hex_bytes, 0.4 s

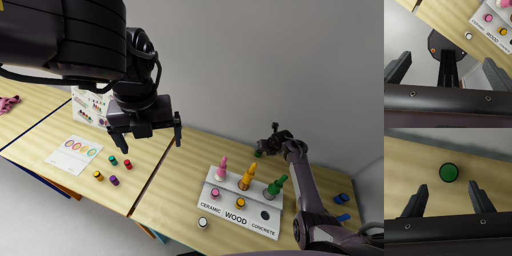R 372 738 496, 3 93 37, 100 0 -9, 61. L -94 315 229, 0 100 0, 99 0 16, 110. Base. Camera 1652, 0 75 66, 100 0 0

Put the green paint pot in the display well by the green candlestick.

81282687680080080071C8017FC800800800800000800800800
